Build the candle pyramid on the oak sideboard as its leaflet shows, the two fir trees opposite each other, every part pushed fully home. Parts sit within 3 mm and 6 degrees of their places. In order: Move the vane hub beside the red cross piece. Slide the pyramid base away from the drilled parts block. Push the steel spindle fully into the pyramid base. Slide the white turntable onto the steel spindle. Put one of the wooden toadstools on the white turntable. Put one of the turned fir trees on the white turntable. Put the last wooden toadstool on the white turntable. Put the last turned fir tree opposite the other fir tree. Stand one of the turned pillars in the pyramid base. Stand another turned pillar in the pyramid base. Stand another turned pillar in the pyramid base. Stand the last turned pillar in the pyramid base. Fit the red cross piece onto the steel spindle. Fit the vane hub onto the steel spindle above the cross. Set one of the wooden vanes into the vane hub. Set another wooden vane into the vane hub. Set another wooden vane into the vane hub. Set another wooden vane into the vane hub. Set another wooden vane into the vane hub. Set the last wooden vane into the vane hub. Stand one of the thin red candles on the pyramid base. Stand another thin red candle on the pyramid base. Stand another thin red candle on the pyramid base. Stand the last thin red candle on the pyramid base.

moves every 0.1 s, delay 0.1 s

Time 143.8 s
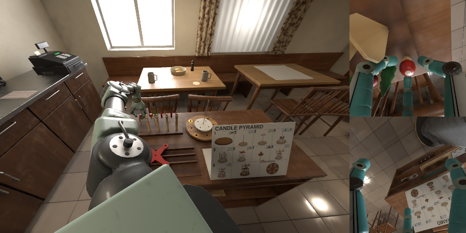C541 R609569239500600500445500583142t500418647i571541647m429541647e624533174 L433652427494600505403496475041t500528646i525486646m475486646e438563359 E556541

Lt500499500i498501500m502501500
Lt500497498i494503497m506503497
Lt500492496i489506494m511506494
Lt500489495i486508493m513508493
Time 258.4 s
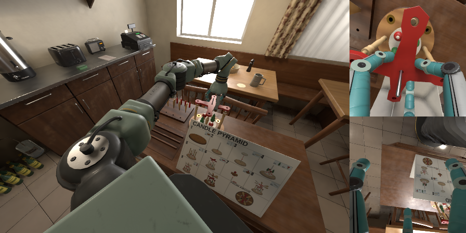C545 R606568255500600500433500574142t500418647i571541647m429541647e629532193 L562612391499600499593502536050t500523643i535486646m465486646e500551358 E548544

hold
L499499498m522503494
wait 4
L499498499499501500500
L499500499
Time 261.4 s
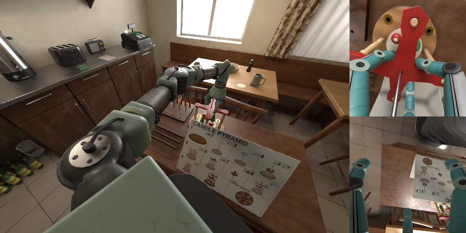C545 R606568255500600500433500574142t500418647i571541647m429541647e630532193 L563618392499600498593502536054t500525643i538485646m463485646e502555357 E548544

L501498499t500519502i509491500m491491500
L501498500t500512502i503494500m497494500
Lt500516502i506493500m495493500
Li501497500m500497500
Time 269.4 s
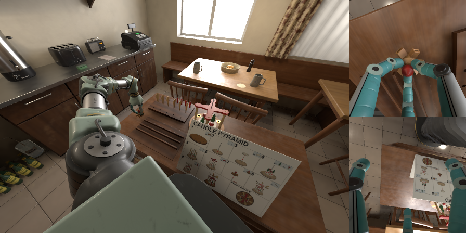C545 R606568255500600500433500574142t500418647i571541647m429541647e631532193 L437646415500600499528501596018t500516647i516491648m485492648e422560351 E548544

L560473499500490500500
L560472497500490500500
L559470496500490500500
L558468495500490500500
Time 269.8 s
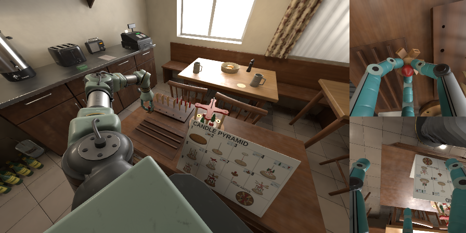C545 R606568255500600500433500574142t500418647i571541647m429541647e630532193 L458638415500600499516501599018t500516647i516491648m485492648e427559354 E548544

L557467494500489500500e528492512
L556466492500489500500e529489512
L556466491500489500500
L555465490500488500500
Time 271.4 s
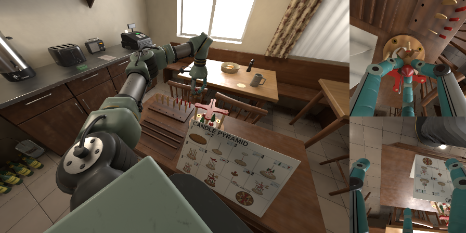C545 R606568255500600500433500574142t500418647i571541647m429541647e630532193 L536591398500600499457501590018t500516647i516491648m485492648e475541363 E548544

L555481480500487500500
L545491484501490499500
L531500488501493499500
L516504493
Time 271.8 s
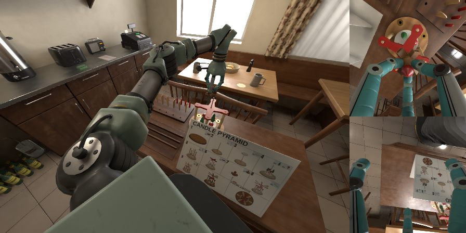C545 R606568255500600500433500574142t500418647i571541647m429541647e629532193 L555585392500600499443501582018t500516647i516491648m485492648e493537359 E548544

hold
hold
L498499499500500500500
hold
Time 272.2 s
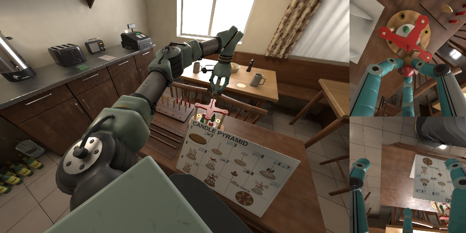C545 R606568255500600500433500574142t500418647i571541647m429541647e629532193 L559586390501600500440500580018t500516647i516491648m485492648e496538358 E548544

hold
hold
hold
L498498499
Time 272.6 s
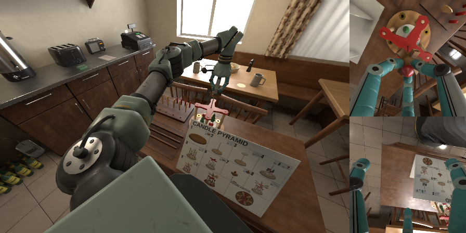C545 R606568255500600500433500574142t500418647i571541647m429541647e629532193 L559586390500600500440500580018t500516647i516491648m485492648e497538358 E548544

L497498499
hold
hold
hold
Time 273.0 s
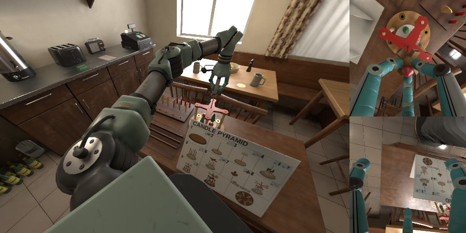C545 R606568255500600500433500574142t500418647i571541647m429541647e630532193 L559586391500600500440500580018t500516647i516491648m485492648e496538358 E548544

L499495499499499499500
L499492499498498498500
L499495498
L498502498
L498505498
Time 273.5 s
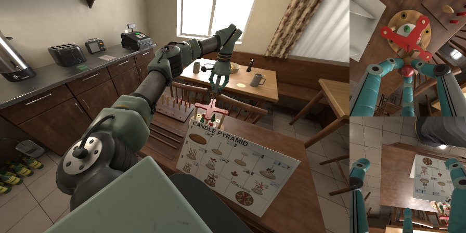C545 R606568255500600500433500574142t500418647i571541647m429541647e629532193 L559585391502600498439503579018t500516647i516491648m485492648e496537358 E548544

hold
hold
hold
L499494498501501500500
L499491498
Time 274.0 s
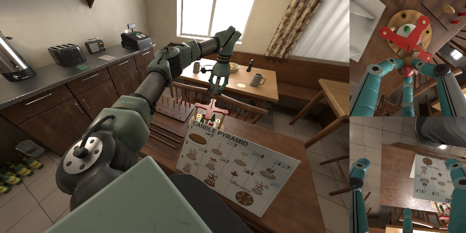C545 R606568255500600500433500574142t500418647i571541647m429541647e629532193 L559586390502600498439503579018t500516647i516491648m485492648e496538359 E548544

L499495498
L499502498
L499505499
L499503499
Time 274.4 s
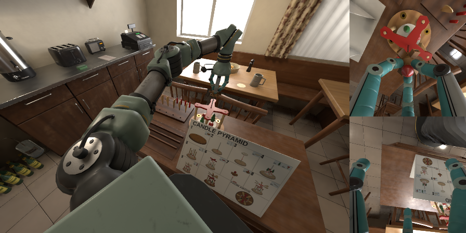C545 R606568255500600500433500574142t500418647i571541647m429541647e630532193 L559585390502600499440502580018t500516647i516491648m485492648e496538359 E548544

hold
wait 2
L498499498
L498500499
L498503499
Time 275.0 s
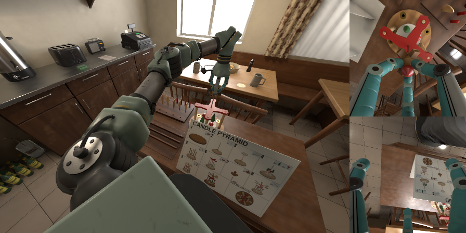C545 R606568255500600500433500574142t500418647i571541647m429541647e629532193 L559586390502600499440502580018t500516647i516491648m485492648e495538359 E548544

L499504499
L499505498
L499504498
L499504498
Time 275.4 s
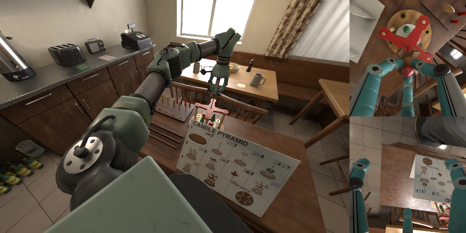C545 R606568255500600500433500574142t500418647i571541647m429541647e630532193 L559588390502600499440502580018t500516647i516491648m485492648e495539359 E548544

L499503499
L499502499
hold
hold
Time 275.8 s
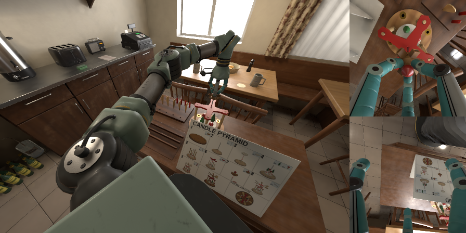C545 R606568255500600500433500574142t500418647i571541647m429541647e629532193 L559589390502600499440502580018t500516647i516491648m485492648e495541359 E548544

hold
L498501498
L499503498
L499505499
L499505499
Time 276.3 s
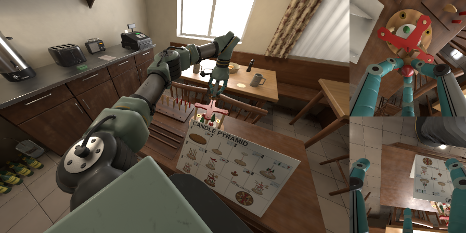C545 R606568255500600500433500574142t500418647i571541647m429541647e629532193 L559590390502600499440502580018t500516647i516491648m485492648e495541359 E548544

L499505499
L499505498
L499504498
L498503498i484509491
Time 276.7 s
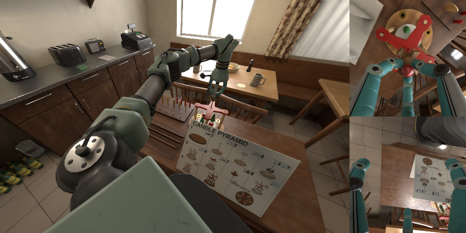C545 R606568255500600500433500574142t500418647i571541647m429541647e629532193 L559593390502600499440502580018t500516647i516491648m485492648e495543359 E548544

Lt500493496i488507493m511506493
L499499499t500501499i497502497m502501497
Lt500507500i503498499m496497499
Lt500507500i504497499m495496499
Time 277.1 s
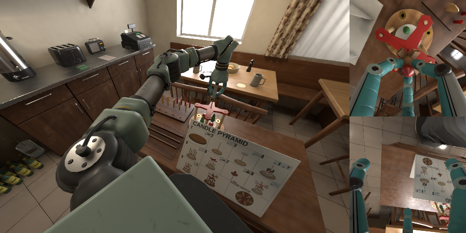C545 R606568255500600500433500574142t500418647i571541647m429541647e630532193 L559594391502600499440502580019t500517646i516492647m485492647e494543360 E548544

Lt500506500i505496500m494496500
Lt500502500i503498500m497498500
hold
hold
hold
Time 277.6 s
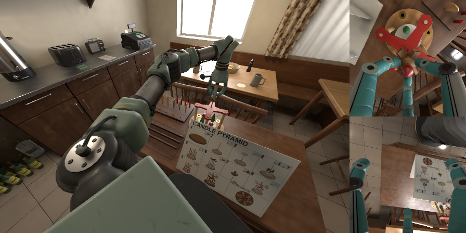C545 R606568255500600500433500574142t500418647i571541647m429541647e630532193 L559593391502600499440502580031t500523646i520488646m480488646e495543360 E548544

L499490499
L499481499t500496500i497502500m503502500
L499470498i496502500
L498465498t500496500i496502500m504502500
L499467498i497502499m502502499
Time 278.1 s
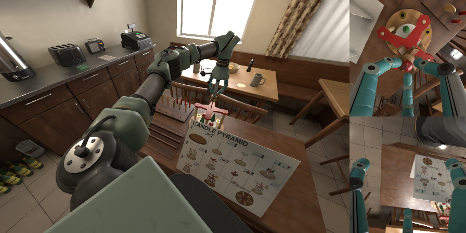C545 R606568255500600500433500574142t500418647i571541647m429541647e629532193 L559589391502600499440502580026t500520646i518489646m482489646e495540359 E548544

L499473498t500495498i493504497m507504497
L499484498t500499499i498501499m502501499
Lt500496498i494503498m506503498
Lt500502502i503499502m498499502
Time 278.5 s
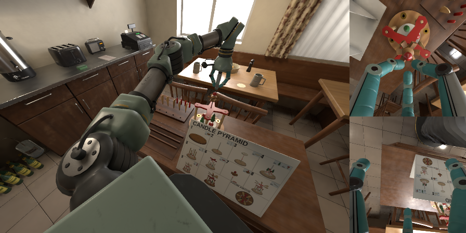C545 R606568255500600500433500574142t500418647i571541647m429541647e630532193 L559579391502600499440502580015t500516645i513492645m487492645e497534358 E548544

Lt500499500i499501500m501501500
Lt500495498i494504497m506503497
Lt500501500i502499501m498499501
Lm496498502 B497505496
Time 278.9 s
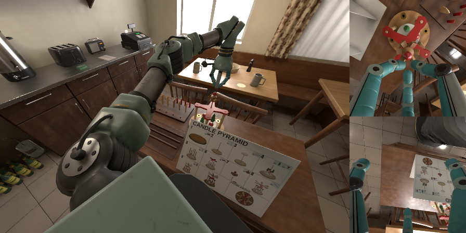C545 R606568255500600500433500574142t500418647i571541647m429541647e629532193 L559578391502600499440502580009t500514644i510494644m490494644e497533357 E548544

B492514489
Lt500502501i503498501 B487524480
B482534472
B477542465
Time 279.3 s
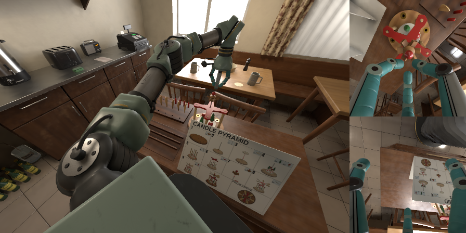C544 R605568255499600500433499574142t500418647i571541647m429541647e629532194 L558578391501600499440502580019t500518646i515491646m485491646e494533358 E548544

B473550459
L497499499500500500500 B471555455
B469559451
B469560449
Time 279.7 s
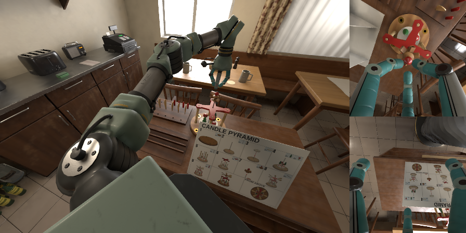C544 R605568255500600500433500574142t500418647i571541647m429541647e633532195 L559578391502600499440502580020t500518646i515491646m485491646e497533357 E548544

B469561449
B469559452
L499500500 B471556455
B474550459
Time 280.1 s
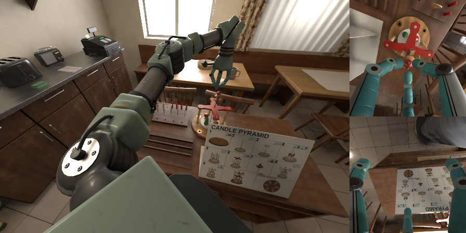C545 R606568255500600500433500574142t500418647i571541647m429541647e634532194 L559578391502600499440502580020t500518646i515491646m485491646e498533356 E548544

B477543464
B481534471
B486525478
B492515487
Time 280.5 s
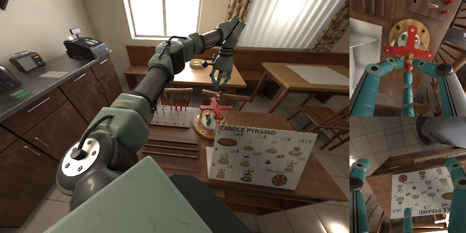C545 R607568255500600500433500574142t500418647i571541647m429541647e633532193 L560579391502600499440502580020t500518646i515491646m485491646e500533356 E548544

hold
hold
hold
hold
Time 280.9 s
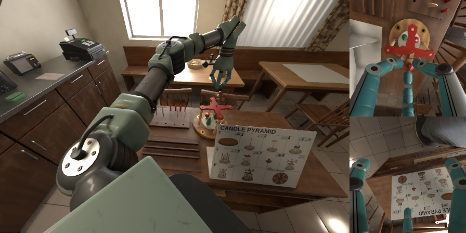C545 R606568255500600500433500574142t500418647i571541647m429541647e630532192 L560579390502600499440502580020t500518646i515491646m485491646e498533357 E548544

hold
L485504501500497500500
L474510505500495500500
L460519509500491501500
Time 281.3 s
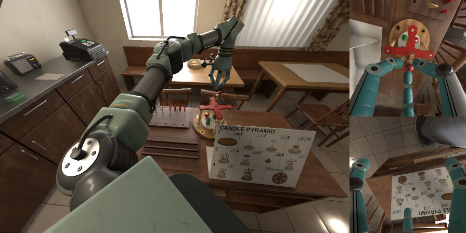C545 R606568255500600500433500574142t500418647i571541647m429541647e629532193 L557579391502600499438502579020t500518646i515491646m485491646e496534358 E548544

L450523512500489502500
L443527513500487502500
L440527514500486502500
L439528513500486502500
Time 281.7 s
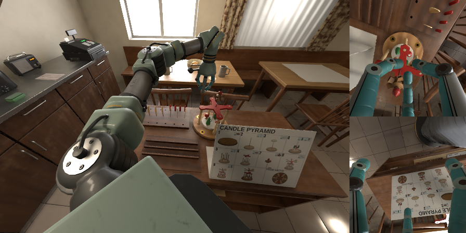C545 R606568255500600500433500574142t500418647i571541647m429541647e629532193 L540588395500600499428500570020t500518646i515491646m485491646e480539362 E548544

L440527513500486502500
L440528513500487502500
L441528513501486502500
L440528514501486502500
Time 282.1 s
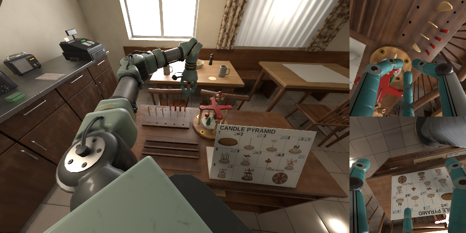C545 R606568255500600500433500574142t500418647i571541647m429541647e630532193 L519598401498600499418499557020t500518646i515491646m485491646e462546364 E548544

L440527513501486502500
L440527514501486502500
L440527513501487502500
L440527513501487502500
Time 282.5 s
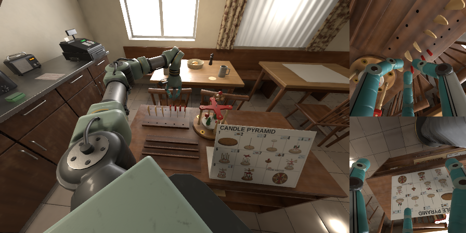C545 R606568255500600500433500574142t500418647i571541647m429541647e630532193 L498609406496600500409496541020t500518646i515491646m485491646e447551362 E548544

L440527513501486502500
L441527514501486502500
L441527513501486502500
L441527513502486502500
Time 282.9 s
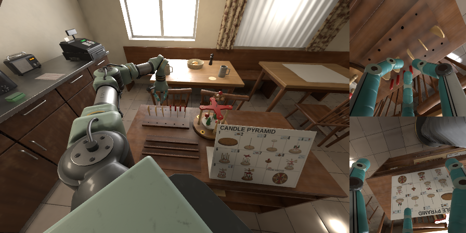C545 R606568255500600500433500574142t500418647i571541647m429541647e630532193 L477619412493600499403494525020t500518646i515491646m485491646e436555358 E548544

L443526512502487502500
L454525510502490501500
L468523506501493501500
L484515502
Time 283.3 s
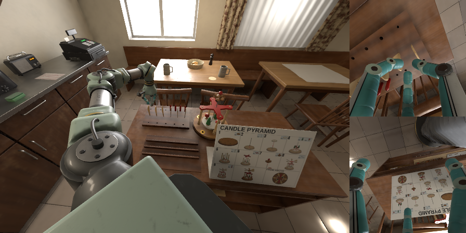C545 R606568255500600500433500574142t500418647i571541647m429541647e630532193 L458629417492600500401492511020t500518646i515491646m485491646e430558355 E548544

hold
hold
hold
hold
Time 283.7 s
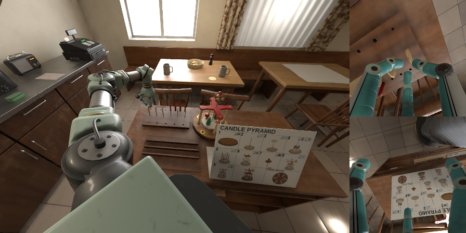C545 R606568255500600500433500574142t500418647i571541647m429541647e630532193 L455632417491600500401491509020t500518646i515491646m485491646e429559355 E548544

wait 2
L501498499
L502498499
hold
L501498498
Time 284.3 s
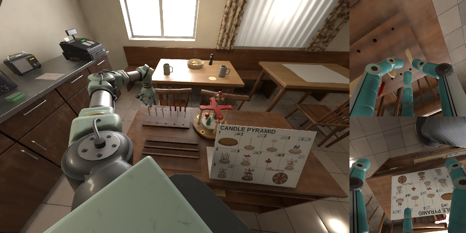C545 R606568255500600500433500574142t500418647i571541647m429541647e630532193 L456632417491600500401491509020t500518646i515491646m485491646e430559355 E548544

hold
hold
hold
L498507498
L496516498501499500500
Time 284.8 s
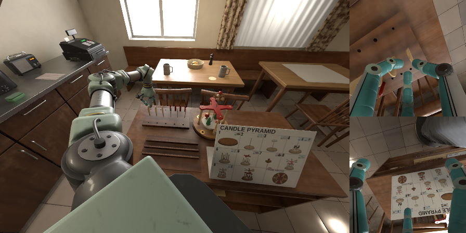C545 R606568255500600500433500574142t500418647i571541647m429541647e630532193 L456632417491600500401491509020t500518646i515491646m485491646e430559355 E548544

L495524498
L495525499
L497522499
L498517499
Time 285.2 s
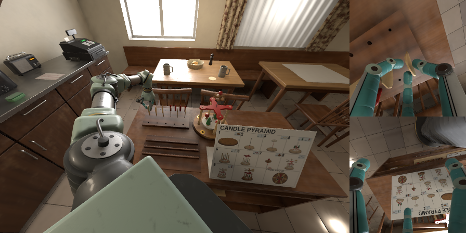C545 R606568255500600500433500574142t500418647i571541647m429541647e630532193 L454641417491600500401491508020t500518646i515491646m485491646e430562355 E548544

L499509498
hold
hold
R500499498 Lt500496500i497502500m503502500
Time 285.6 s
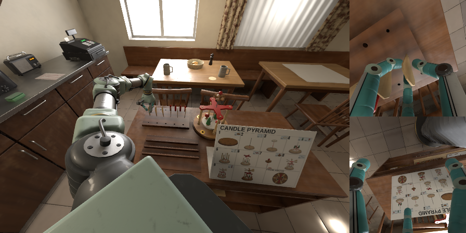C545 R606568255500600500433500574142t500418647i571541647m429541647e630532193 L454645417491600501401491508020t500518646i515491646m485491646e431564355 E548544

Li496502500m504502500
Lt500496500i496502500m504502500
Lt500496500i496502500m504502500
Lt500496500i496502500m504502500
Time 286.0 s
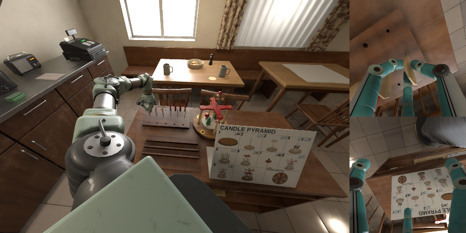C545 R606568255500600500433500574142t500418647i571541647m429541647e630532193 L454645417491600501401491508012t500514646i512493647m488493647e431564355 E548544

Lt500496500i496503500m504502500
Lt500495500i496503500m504503500
Lt500501500i495503500m500501500
Li495503500
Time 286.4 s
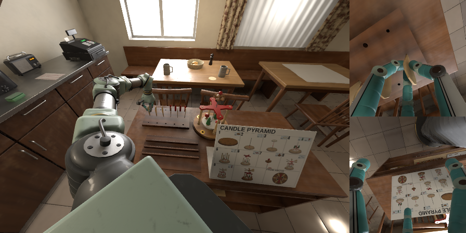C545 R606568255500600500433500574142t500418647i571541647m429541647e630532193 L454645417491600501401491508005t500511647i508495647m491495647e431564355 E548544

Lt500496498i496503497m504503497
Lt500490496i494505495m510505495
Lt500486494i490507492m514508492
Lm512508493
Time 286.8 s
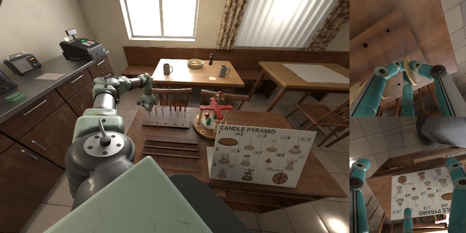C545 R606568255500600500433500574142t500418647i571541647m429541647e630532193 L454645417491600501401491508001t500510647i506496646m493495646e431564355 E548544

Lt500490495
Lt500490495
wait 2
L500492499
L500485499
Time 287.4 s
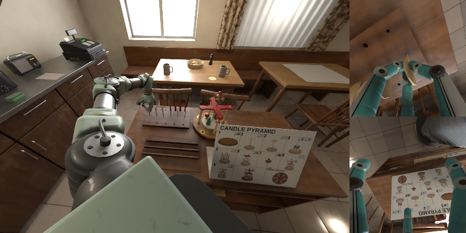C545 R606568255500600500433500574142t500418647i571541647m429541647e630532193 L454645417491600501401491508000t500510647i506496646m494495646e431564355 E548544

L500475499
L500468500500499498500
L501457505500497493500
L502450511499494487500
